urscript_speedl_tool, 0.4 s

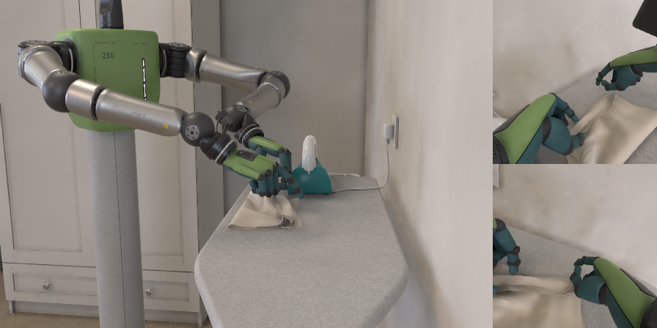R 51 288 1105, 30 95 14, 88 -21 -43, 0, tips 33 78 94, 29 110 121, 6 40 64, -10 37 59, -22 38 54. L 64 281 1231, 5 91 -41, -88 23 41, 12, tips 15 -28 124, 15 -66 126, 7 -44 74, -10 -40 66, -21 -39 60. Camera 1219, 0 18 98, 100 1 0

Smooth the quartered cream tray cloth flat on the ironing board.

speedl(in_tool([-0.031, -0.012, 0.033, 0.25, -0.23, 0.13]), a=5) # right
rq_move(255) # right
set_thumb([0.000, 0.000, 0.000]) # right
set_index([0.000, 0.000, 0.000]) # right
set_middle([0.000, 0.000, 0.000]) # right
set_ring([0.000, 0.000, 0.000]) # right
set_little([0.000, 0.000, 0.000]) # right
speedl(in_tool([0.000, 0.000, 0.000, 0.00, 0.00, 0.00]), a=5) # left
rq_move(224) # left
set_thumb([0.000, 0.000, 0.000]) # left
set_index([0.000, 0.000, 0.000]) # left
set_middle([0.000, 0.000, 0.000]) # left
set_ring([0.000, 0.000, 0.000]) # left
set_little([0.000, 0.000, 0.000]) # left
